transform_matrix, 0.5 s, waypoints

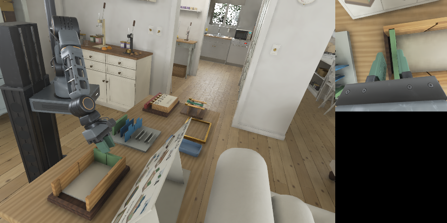R 390 -441 106, 52 -18 -84, -32 -95 0, 26. Base. Camera 560 -1070 615, 7 89 -46, 99 -2 11
matrix: 0.796 -0.317 0.516 0.390 -0.264 -0.948 -0.176 -0.441 0.545 0.004 -0.839 0.106; gripper: 0.026
base: 0.000 0.000 0.000

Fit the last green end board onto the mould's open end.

matrix: 0.815 0.249 0.524 0.360 0.208 -0.969 0.136 -0.335 0.541 -0.001 -0.841 0.129; gripper: 0.029
